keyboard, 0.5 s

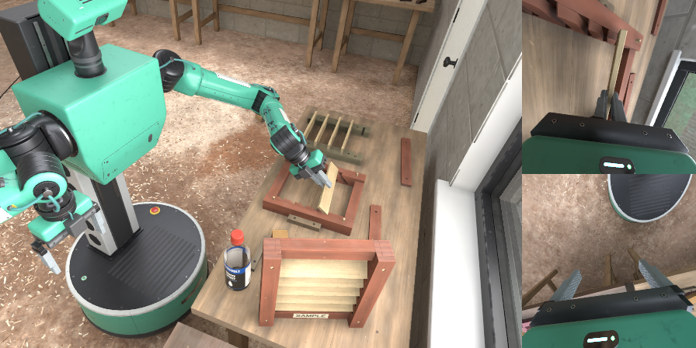R -374 655 467, 0 100 0, 48 0 88, 110. L 239 794 829, 69 71 -17, 66 -71 -26, 8. Base. Camera 859, 2 67 74, 100 -4 0

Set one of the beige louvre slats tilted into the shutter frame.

L> d15 f15 s2 k3 e3 j1 x8
